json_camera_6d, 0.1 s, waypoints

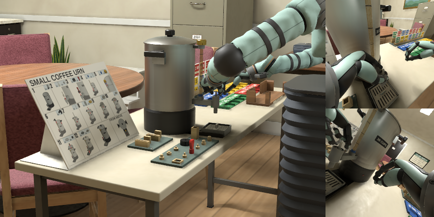R 244 -66 2007, -52 85 6, -84 -52 13, 0, tips 11 37 105, 21 40 102, 2 41 103. L 194 -59 1873, 43 56 71, 80 14 -59, 13, tips 12 -21 105, 13 -57 106, 6 -37 62. Base. Camera 548, 0 -97 -24
{"right": {"position": [0.244, -0.066, 2.007], "rotation": [-0.147, -0.016, -0.989, -0.842, -0.522, 0.134], "gripper": 0.000, "thumb": [0.011, 0.037, 0.105], "index": [0.021, 0.040, 0.102], "middle": [0.002, 0.041, 0.103]}, "left": {"position": [0.194, -0.059, 1.873], "rotation": [0.429, -0.818, 0.383, 0.796, 0.142, -0.588], "gripper": 0.013, "thumb": [0.012, -0.021, 0.105], "index": [0.013, -0.057, 0.106], "middle": [0.006, -0.037, 0.062]}, "base": [0.000, 0.000, 0.000]}

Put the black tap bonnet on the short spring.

{"right": {"position": [0.244, -0.066, 2.008], "rotation": [-0.148, -0.018, -0.989, -0.843, -0.520, 0.135], "gripper": 0.000, "thumb": [0.011, 0.036, 0.104], "index": [0.021, 0.039, 0.101], "middle": [0.003, 0.041, 0.103]}, "left": {"position": [0.188, -0.066, 1.863], "rotation": [0.433, -0.816, 0.383, 0.796, 0.146, -0.588], "gripper": 0.013, "thumb": [0.012, -0.021, 0.104], "index": [0.012, -0.058, 0.105], "middle": [0.006, -0.037, 0.061]}, "base": [0.000, 0.000, 0.001]}
